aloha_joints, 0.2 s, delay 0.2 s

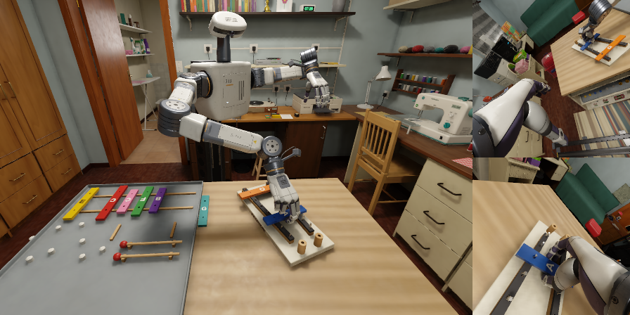R joints 80 45 -99 88 45 -62 80, 654 -272 51, -1 0 -100, 94 -35 -1, 35, tips 14 22 125, 24 72 125, 6 72 126, -11 43 56, -22 42 51. L joints 99 68 -76 129 -95 74 -144, 450 201 309, 0 0 -100, -88 48 0, 96, tips 15 12 123, 21 -106 124, 4 -106 125, -13 -107 122, -28 -104 102. Torso joints 710. Base. Camera 935 -762 533, -65 62 -45, 69 72 -1
[1.723, 1.183, -1.328, 2.258, -1.651, 1.297, -2.516, 1.00, 0.015, 0.012, 0.123, 0.021, -0.106, 0.124, 0.004, -0.106, 0.125, -0.013, -0.107, 0.122, -0.028, -0.104, 0.102, 1.393, 0.780, -1.736, 1.529, 0.793, -1.079, 1.401, 0.37, 0.014, 0.022, 0.125, 0.024, 0.072, 0.125, 0.006, 0.072, 0.126, -0.011, 0.043, 0.056, -0.022, 0.042, 0.051, 0.710, 0.000, 0.000, 0.000]

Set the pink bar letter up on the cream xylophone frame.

[1.723, 1.183, -1.327, 2.259, -1.651, 1.297, -2.516, 1.00, 0.015, 0.012, 0.123, 0.021, -0.106, 0.124, 0.004, -0.106, 0.125, -0.013, -0.107, 0.122, -0.028, -0.104, 0.102, 1.420, 0.797, -1.721, 1.559, 0.816, -1.116, 1.391, 0.37, 0.015, 0.022, 0.125, 0.024, 0.072, 0.125, 0.006, 0.072, 0.125, -0.010, 0.042, 0.063, -0.021, 0.038, 0.058, 0.710, 0.000, 0.000, 0.000]
